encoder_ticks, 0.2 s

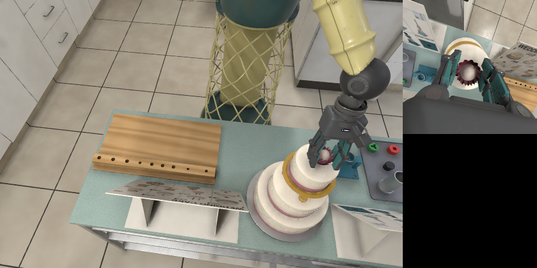R joints 129 -16 32 81 -39 -40 55, 824 210 391, 29 1 -96, 6 -100 1, 47. Torso joints 832. Camera 1182 -50 991, -53 -10 -84, -18 98 -1
3521,1870,2414,2966,1610,1598,2676,47,832

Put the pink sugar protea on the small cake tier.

3518,1868,2411,2966,1610,1603,2677,42,832
